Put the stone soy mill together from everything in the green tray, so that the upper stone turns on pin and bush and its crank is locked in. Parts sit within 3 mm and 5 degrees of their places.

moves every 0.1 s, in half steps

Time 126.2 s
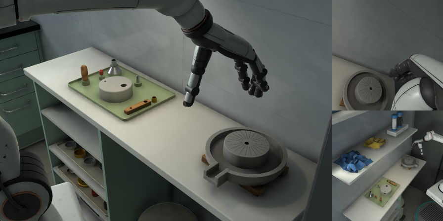C532 R534609452500600500590500543136t521485675i530648677m506649678r482650673l460647646e413546388

hold
hold
Ri501500500m501500500r500485502l500497502
R499500499i503500500m502500500r501441491l502469509
Rm503500500r502416458l509424494
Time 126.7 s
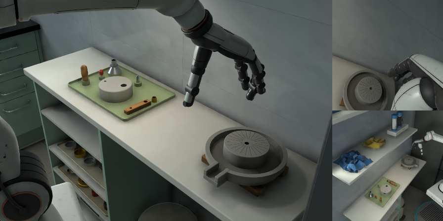C532 R534609452500600500590500543136t521485675i531648677m507649678r482626674l461638650e413546388

Ri503501500r503430424l511414454
Rr501468434l507445436
Rr501494466l501486451
Rr501500492l499502478
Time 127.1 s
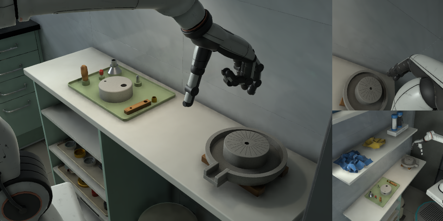C532 R533609452500600500590500543136t521484675i534648677m509649678r485557596l469555591e413546388

Ri500499500r501500497l501501492
R498500504t500506502i500494501m500494500l501500496
R494502514t500511502i500489501m500488500l501500498
R486506529t500511501i500493499m500488500
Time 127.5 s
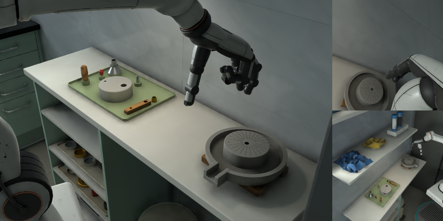C532 R533610454500600500590500543124t522493677i534637680m509640678r486557594l470555585e413546388

R479510545t500511500m500488500
R473512559t500509499i500494498m500488500
R468516568500502500500t500511500i500489500m500488500
R465518571t500511500i500488500m500488500
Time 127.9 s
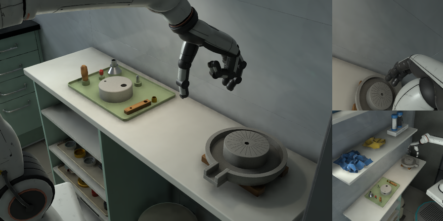C532 R526613468500600499591500542099t522505677i534627678m509625678r486557594l470555585e416546387

R465516574503502500500t500512500i500487500m500488500
R466516572503502500500t500510500i500488500m500488500
R466518572t500510500i500488500m500488500
R465518574501502501500t500510500i500488500m500488500
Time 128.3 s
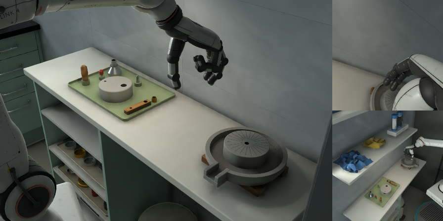C532 R519617484500600500591500541070t522519677i533611678m509610678r486557594l470555585e421545388

R465518574t500510500i500488500m500488500
R465518574500502500500t500510500i500488500m500488500
R465518571t500510500i500488500m500488500
R464520572503502500500t500510500i500488500m500489500
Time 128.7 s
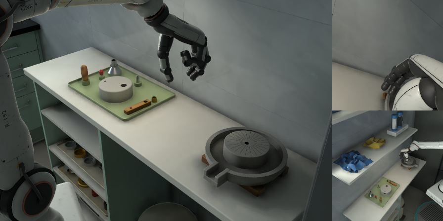C532 R511621500500600499592500539042t522531677i534596678m509594678r486557594l470555585e428544395

R466518572t500511500i500495500m500495500
R466518572501502501500t500511500i500495500m500496500
R465520571501502501500t500503499i500497499m500497499l500500499
R465520571503502500500t501514496i499489498m500490497r500501497l500501497
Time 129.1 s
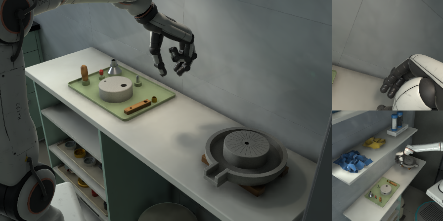C532 R504626517500600499593500537026t522541676i534589678m509588678r486557593l470555585e433545405

R467518570t500501500i500499500m500499500r500501500l501500500
R466520572501502501500t501512498i499496499m500496499r500501499l501500499
R466522572501502501500t499495502i501505501m500505502r500500502l501500501
R468522571t499497501l500500501
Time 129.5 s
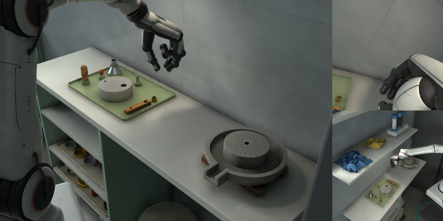C532 R496630533500600499593500536017t522548676i533587677m509586677r486557593l470556584e436548418

R465520571503502500500
R465520571
R465522571501502499500
R467522570
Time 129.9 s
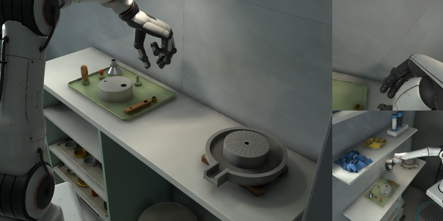C532 R489636550501600499594500534023t521544676i534589678m509589678r486557594l470556585e437553432

R465524571501502501500
R467524570
R467526570503502500500
R467526570
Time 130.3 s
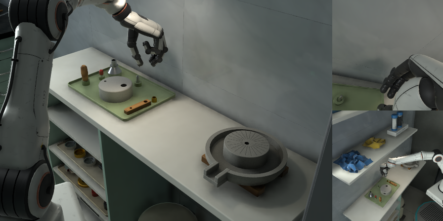C532 R481641565500600499595500532023t521544676i534589678m509589678r486557594l470556585e437561447

R467528570501502499500
R467532567
R470536564501502501500
R473538556
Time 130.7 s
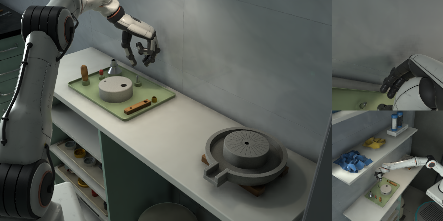C532 R474649580500600499595501530023t521544676i534589678m509589678r486557594l470556585e435574462

R480538540503500500500
R486534524
R494526508
R499514499
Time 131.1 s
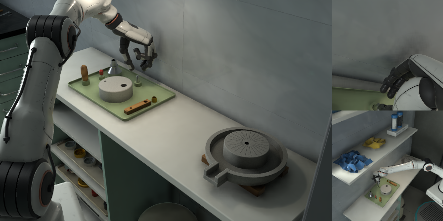C532 R472656585500600499595500531023t521544676i534589678m509589678r486557594l470556585e434582468

R502504496
hold
hold
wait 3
R499496496
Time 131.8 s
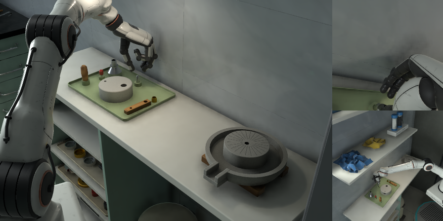C532 R472657585500600500595500531023t521544676i534589678m509589678r486557594l470556585e434581467

hold
R499496496
hold
hold
R497504494
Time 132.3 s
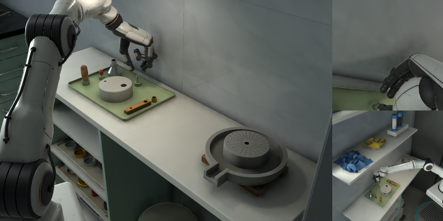C532 R472656585500600500595500531023t521544676i534589678m509589678r486557594l470556585e434581467

R496512493
R492518491
R492520491500498500500
R495522491
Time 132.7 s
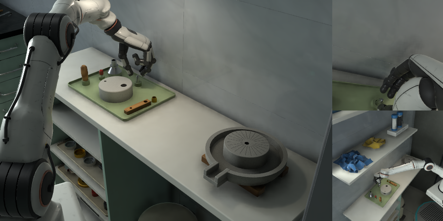C532 R471661584500600500595500532023t521544676i534589678m509589678r486557594l470556585e434580466

R499522496
R499520499
R500516497
hold
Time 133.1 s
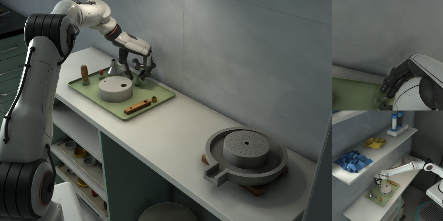C532 R471666583500600500595500532023t521544676i534589678m509589678r486557594l470556585e434581467

R500500497
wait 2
Rt500503500i500498500m500497500
Rt500505500i500495500m500494500
Rt500505500
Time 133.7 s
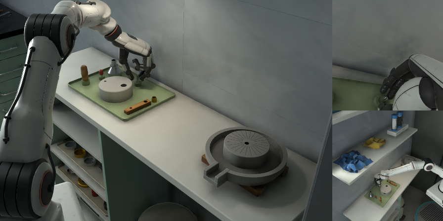C532 R471666583500600500595500532016t521547676i534586678m509585678r486557594l470556585e434581467

Rt500504500i500495500m500494500
Rt500504500i500495500m500494500
Rt500504500i500495500m500494500
Rt500504500i500495500m500494499
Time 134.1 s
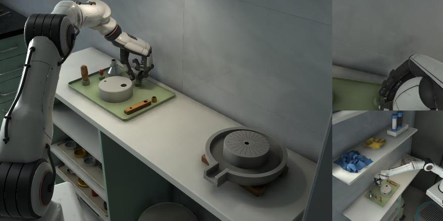C532 R471666583500600500595500532006t522552677i534580678m509578678r486557594l470556585e434581467

Rt500504500i500495500m500495499
Rt500499500i500495500
Rt500504499i499498499m500499499r500500499l500500499
Rt501508497i498497498m500497498r500500496l501500496
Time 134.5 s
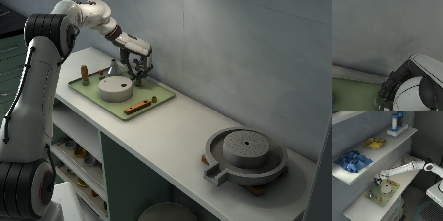C532 R471666584500600500595500532001t521553677i534577678m509574677r486557593l469556584e434581467

Rt501513496i498496498m500496498
Ri498494498r500500496l501501496
R500488497i498493497m500496498r500500496l501501496
R500476497i498492497m500496498r500500496
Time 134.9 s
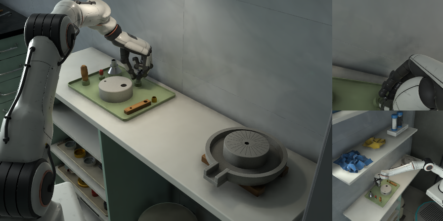C532 R471665583500600500595500532000t522556676i533578678m509573677r486557588l470556580e434580467

R500462497r500501496l501501497
R503456492r500501496l500501497
R512454478
R524458461r499501496l500501497
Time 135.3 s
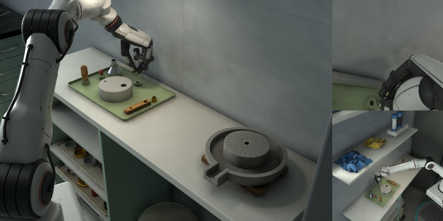C532 R473656581500600500595500532000t522556676i533578678m509573677r486558583l470558575e434577464

R539460442
R548462428r499501497l500501497
R555464418500502500500t500509497r500502498l500501498
R558468416
